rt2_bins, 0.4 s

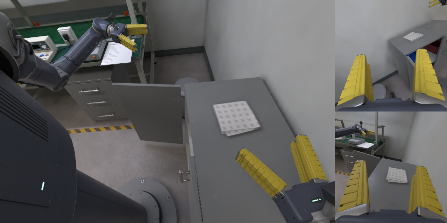R 534 -131 1029, 22 97 -9, 97 -22 3, 110. L 436 573 999, 73 -67 -14, -69 -71 -16, 110. Camera 280 -199 1406, 17 58 -80, 91 -40 -10

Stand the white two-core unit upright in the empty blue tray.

0 68 108 128 128 128 128 0 136 64 154 122 172 102 0
